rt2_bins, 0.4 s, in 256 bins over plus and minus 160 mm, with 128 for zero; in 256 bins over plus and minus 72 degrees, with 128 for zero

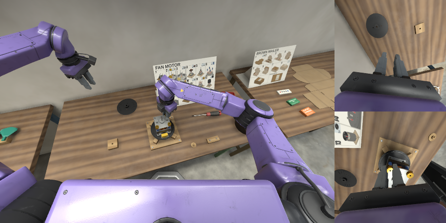R 452 5 167, 0 0 -100, -74 -67 0, 17. L 535 377 306, 0 -1 -100, -97 26 0, 23. Base. Head 0 57. Camera 120 1 713, 54 0 -84, 0 -100 0

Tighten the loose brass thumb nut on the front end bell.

0 128 128 128 127 129 39 255 128 128 128 128 128 128 193 128 128 128 128 128
